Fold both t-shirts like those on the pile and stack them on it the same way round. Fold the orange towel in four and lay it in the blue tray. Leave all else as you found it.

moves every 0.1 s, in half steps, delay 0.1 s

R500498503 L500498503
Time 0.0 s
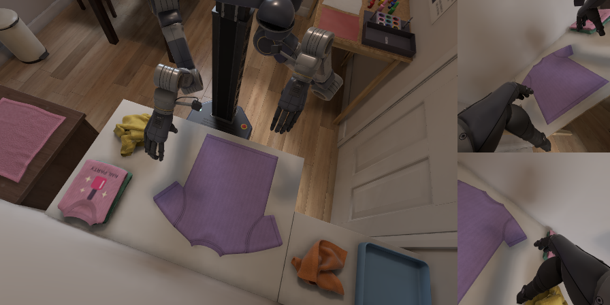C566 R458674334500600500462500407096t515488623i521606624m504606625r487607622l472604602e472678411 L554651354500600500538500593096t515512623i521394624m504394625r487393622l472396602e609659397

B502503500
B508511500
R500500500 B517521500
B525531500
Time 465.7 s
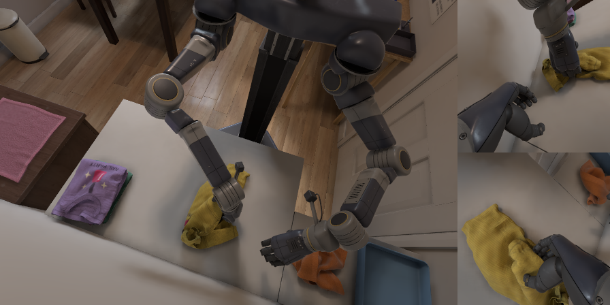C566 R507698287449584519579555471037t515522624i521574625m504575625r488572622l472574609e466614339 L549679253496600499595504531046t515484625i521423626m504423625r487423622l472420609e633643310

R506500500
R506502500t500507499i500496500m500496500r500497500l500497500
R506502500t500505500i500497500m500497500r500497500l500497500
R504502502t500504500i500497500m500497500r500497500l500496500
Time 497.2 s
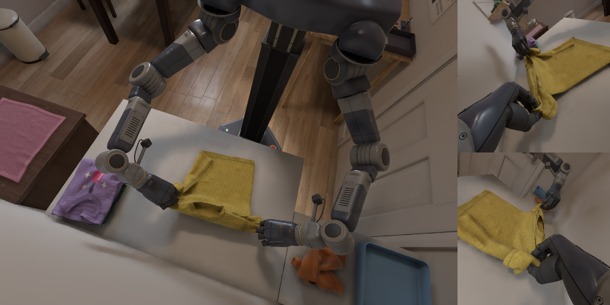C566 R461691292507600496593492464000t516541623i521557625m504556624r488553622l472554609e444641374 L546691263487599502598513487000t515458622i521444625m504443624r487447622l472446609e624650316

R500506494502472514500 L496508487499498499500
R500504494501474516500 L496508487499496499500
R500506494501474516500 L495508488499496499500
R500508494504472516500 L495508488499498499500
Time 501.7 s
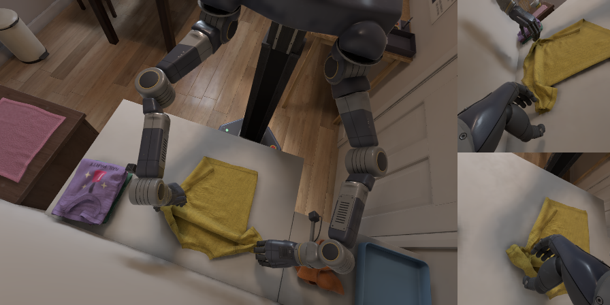C566 R460690287468590470567544560049t515516624i521580625m504581625r488578622l472581610e454628359 L549694253497600500600503492051t515486624i521420625m504420625r488419622l472417610e620646312

R537480537508534488500i500499500 L499458579500512500500t500499500i500501500m500501500l500501500
R537484537506534486500e479508519 L498468583501512499500
R537488537506532486500e479508522 L493480587503512500500
R536492540508532488500 L489490589503510500500
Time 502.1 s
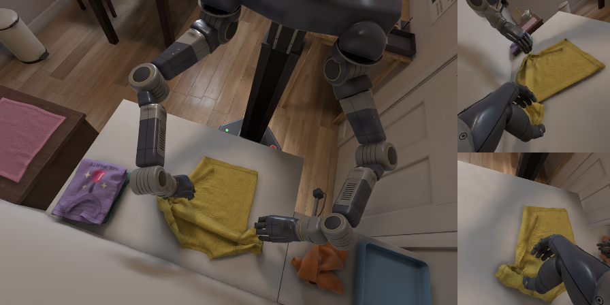C566 R468687295471594483584534542049t515515624i521579625m504579625r488579622l472582610e449630364 L548687271497600500599503483050t515486624i521421625m504421625r488420622l472418610e629648317

R539492540508534488500 L485498587500508500500
R539494540505534487500 L482502587499508499500e515518519
R539498540505534487500 L481504585500508497500e511514515
R541502541503534486500 L476508584501506499500e505516514
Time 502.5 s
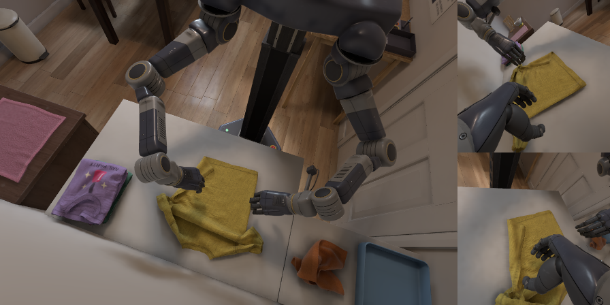C566 R477686304477597494595524521049t515515624i521579625m504579625r488579622l472582610e444635371 L545687290498600500597502477050t515486624i521421625m504421625r488420622l472418610e633652322

R542506543501532483500 L472512582500506500500
R542512543499532484500 L471518581500506500500
R543516544499532484500e488542555 L470522579501506499500
R545520546499532484500e490542558 L468528578501506499500
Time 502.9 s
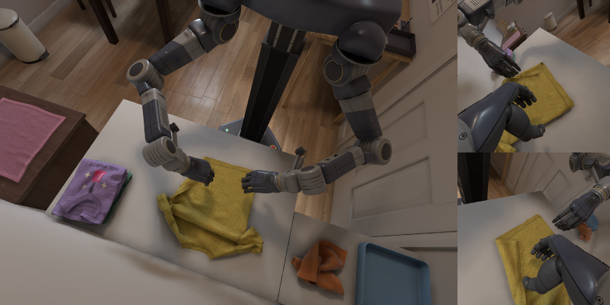C566 R486689314487599499599513497049t515515624i521579625m504579625r488579622l472582610e440644382 L538691307499600500596501473050t515486624i521421625m504421625r488420622l472418610e633657325

R546524547498532483500e497550562 L469530569499506499500
R549528548499532482500e506556565 L480518543
R545526543499530484500
R530516527500518492500
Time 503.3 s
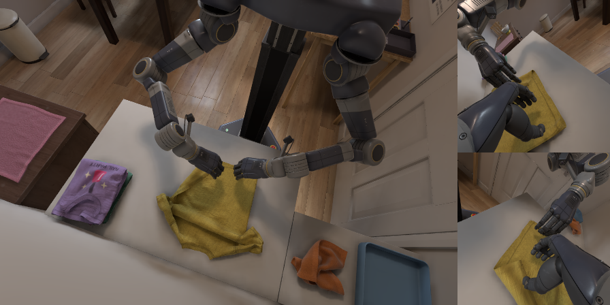C566 R496695323499600500596500473049t515515624i521579625m504579625r488579622l472582610e441655397 L533695317499600500596500471050t515486624i521421625m504421625r488420622l472418610e630660326

R512506510500506497500
R501500501
hold
hold
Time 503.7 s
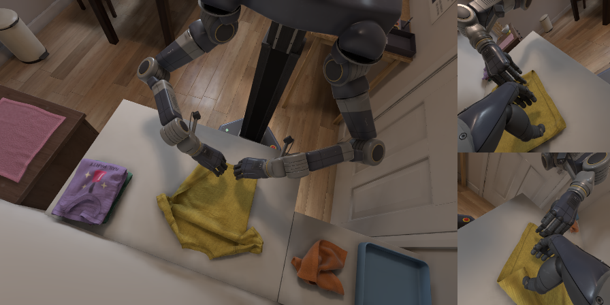C566 R498695324501600500596499470049t515515624i521579625m504579625r488579622l472582610e441657398 L533695316499600500596501471050t515486624i521421625m504421625r488420622l472418610e630660326

hold
R501498501
R501496501
hold
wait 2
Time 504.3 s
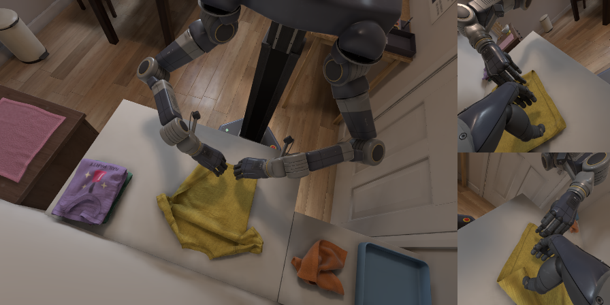C566 R498695324501600500596499471049t515515624i521579625m504579625r488579622l472582610e441656398 L533695317499600500596501471050t515486624i521421625m504421625r488420622l472418610e630660326

R503520503 L498520504
R504542504 L497542506
R503548503 L500546506
R501540501 L501538501
